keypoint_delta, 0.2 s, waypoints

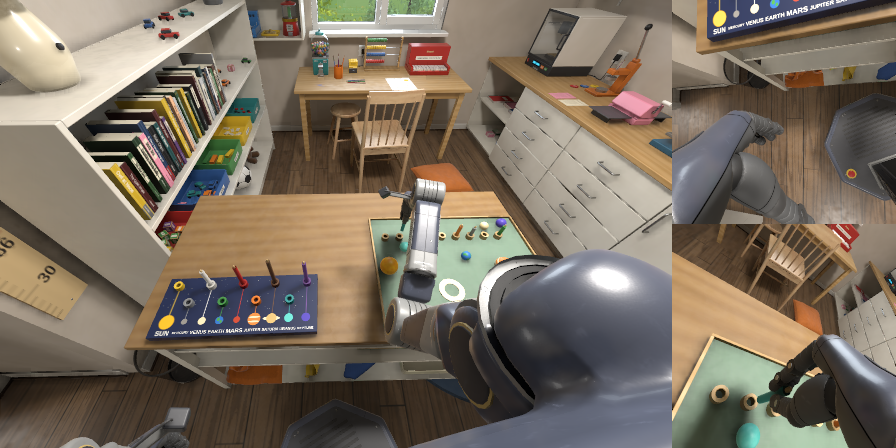R 230 608 573, 0 100 0, 21 0 98, 3, tips 15 36 125, 24 51 126, 7 56 125, -10 40 62, -21 40 56. L -261 594 -35, 31 85 -43, 50 -53 -68, 96, tips 15 12 123, 21 -106 124, 4 -106 125, -13 -107 122, -28 -104 102. Base. Head -26 48. Camera 729, 0 74 67, 100 0 0

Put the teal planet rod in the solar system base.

R500485500501500504499500495t500505498i499497499m500497499r500500500l500500500 E500500
